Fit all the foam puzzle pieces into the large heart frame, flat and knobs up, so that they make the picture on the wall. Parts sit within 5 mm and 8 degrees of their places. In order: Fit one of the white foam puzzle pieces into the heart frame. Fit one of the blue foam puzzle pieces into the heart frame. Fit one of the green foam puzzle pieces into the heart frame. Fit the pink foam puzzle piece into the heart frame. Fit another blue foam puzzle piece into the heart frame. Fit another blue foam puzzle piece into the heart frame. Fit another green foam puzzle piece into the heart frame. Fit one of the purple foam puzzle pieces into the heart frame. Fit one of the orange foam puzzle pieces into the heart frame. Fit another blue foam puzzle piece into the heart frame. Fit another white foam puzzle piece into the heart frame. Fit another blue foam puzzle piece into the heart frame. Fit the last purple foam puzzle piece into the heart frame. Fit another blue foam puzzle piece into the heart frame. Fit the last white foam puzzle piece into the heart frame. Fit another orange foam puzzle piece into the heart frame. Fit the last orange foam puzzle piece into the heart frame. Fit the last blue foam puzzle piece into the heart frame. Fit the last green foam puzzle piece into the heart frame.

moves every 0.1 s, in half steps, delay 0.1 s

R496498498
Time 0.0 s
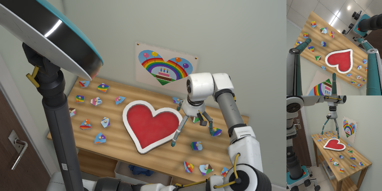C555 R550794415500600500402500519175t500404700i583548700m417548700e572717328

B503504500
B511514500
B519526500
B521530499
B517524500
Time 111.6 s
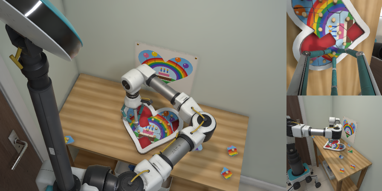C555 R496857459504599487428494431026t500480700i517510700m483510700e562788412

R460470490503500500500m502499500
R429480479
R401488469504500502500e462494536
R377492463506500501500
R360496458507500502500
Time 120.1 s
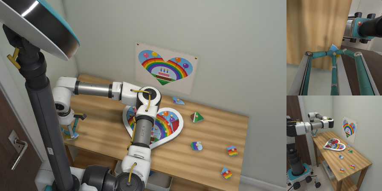C555 R423852440500600500444500417008t500490698i510505698m491505698e512785441

R612490558499410498500
R619498560499404498500
R620498562500402500500
R622498561502400499500
R623498562502400499500
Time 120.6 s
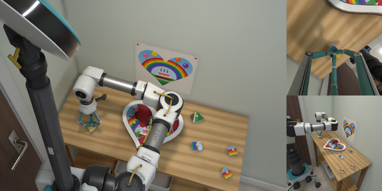C555 R447850453500600499507499400008t500490698i510505698m491505698e534784433

R621498564502400499500
R621498564502400499500
R620498562502400499500
R622498561502400499500
R621498564502400499500
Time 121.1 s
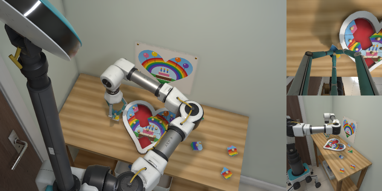C555 R475850467500600500574500433008t500490698i510505698m491505698e552784422

R620498562502402499500
R608500556502410499500
R594502547500422497500
R567506535500442497500
R545508523500462500500
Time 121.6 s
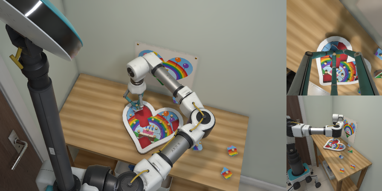C555 R501850479500600500600500496008t500490698i510505698m491505698e561784414

R521508511500480500500
R508508504
hold
R496502498
hold
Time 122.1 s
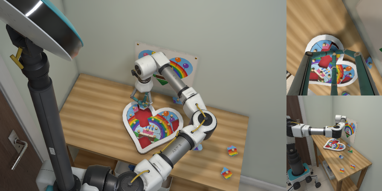C555 R507852483500600500599500514008t500490698i510505698m491505698e562785413

Rt500507498m509496497
hold
R497500500
R496508501
R492516503500504500500
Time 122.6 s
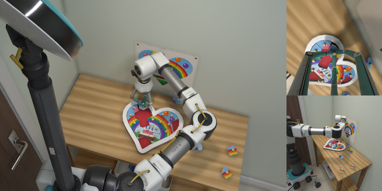C555 R507853483500600500599500514008t500490698i510505698m491505698e562785413

R494522502
R496522501
R499520498
R499518498t500505498i492496497m507496497
R497512500t500502499i497499499m502499499
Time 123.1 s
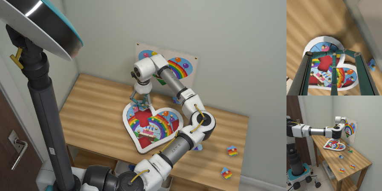C555 R506857483500600500599500512008t500490698i510505698m491505698e561787413

R497508500t500499500i501500500m499500500
Rt500499500i501500500m499501500
Rt500498500i502501500m499501500
Rt500498500i502501500m498501500
Rt500498500
Rt500497500i502501500m497502500
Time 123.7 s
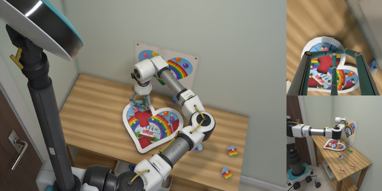C555 R506859483500600500599500512014t500487698i512507699m489507699e561788413

R498494497t500495501i503502501m496502501
R498480497t500494501i504503501m495503501
R499466496t500498501i500501500m500500501
R510464490i499500500m501500500
R523470477i499499500e523484477
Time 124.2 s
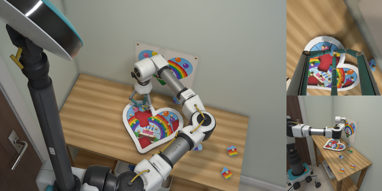C555 R506856483500600500599500512023t500481699i515509699m485509700e561787413

R545482460t500501500e540488457
R566486445
R585492430500498500500m499500500
R597494419
R603498414
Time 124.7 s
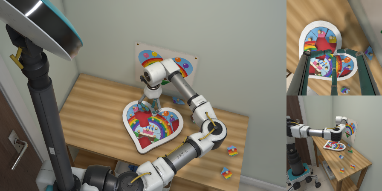C555 R519853473500600500599500513021t500483699i515509699m485509699e570784403

R605498413
R605498413
R605496413497498500500
R603496414
R603498414
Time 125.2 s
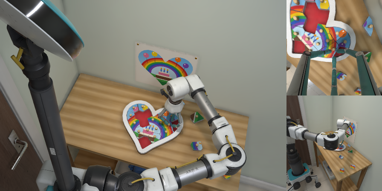C555 R543853453500600500599500514022t500483699i515509699m485509699e583784377

R603498414500498500500
R603498414
R593500421
R580502434
R559506452
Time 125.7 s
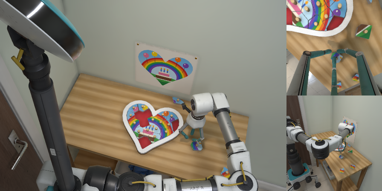C555 R565853435499600500599501515022t500483699i515509699m485509699e588784351

R539508468
R518510481
R506510491
hold
R497502500
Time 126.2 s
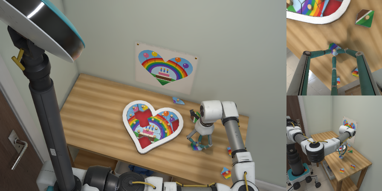C555 R572856429499600500599501515022t500483699i515509699m485509699e588783341

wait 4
R497496500
hold
R497494500
hold
hold
hold
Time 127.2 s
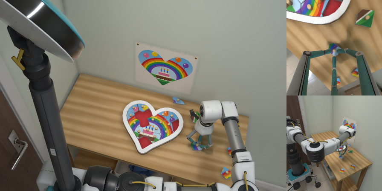C555 R572856430500600500599500515022t500483699i515509699m485509699e588783342

R496512501m501500500
R495526504t500504499i495497498m506497498
R495532504t500502500i499499500m502499500
R496526501t500501500i499499500m501499500
R497516500t500504499i494497499m506497499
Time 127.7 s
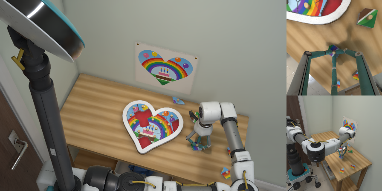C555 R572860430500600500599500515016t500485699i513507699m488507699e588784343

Rt500504501i497499501m503498501
Rt500503501i498499501m503498501
Rt500499500i499499500m501499500
R498498497t500504497i493496496m507496496
R498494497i493496496m507496496
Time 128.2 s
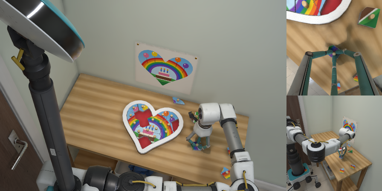C555 R572862430500600500599500515010t500487699i510505699m491505699e588784343

R496476498
R494454499i494497498m506497498
R482442506500508500500
R464442515500520500500t500505499i494496498
R435454530499538498500e500494550
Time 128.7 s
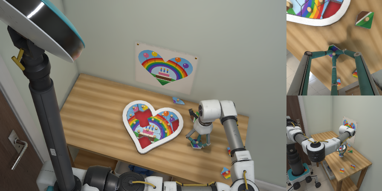C555 R571855431500600500599500512008t500488698i509505698m492505698e588783343

R407466543499556498500m507496498e497494572
R380480554499572498500i493495497m507496497e493496596
R364490559500582500500t500506498i492495497m508495497e487502608
R356496562500586500500i491494496m509495496e480504619
R354496563501588502500t500507497
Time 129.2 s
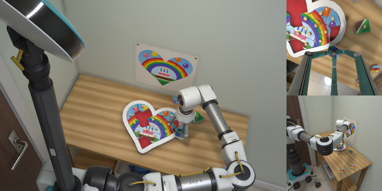C555 R548850442500600500594500465008t500488699i509505698m492505698e587783360

R356496565501590502500
R357498563501588502500t500507498
R370500557500580500500
R386502549500570500500
R417504536500552500500
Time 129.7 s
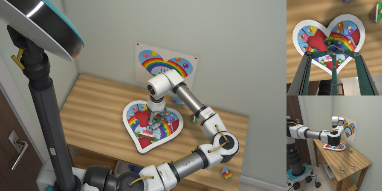C555 R518850456500600499554499416008t500488698i509505698m492505698e579784389

R444506522501536502500e475500539
R470510510503520500500
R487510502
hold
hold
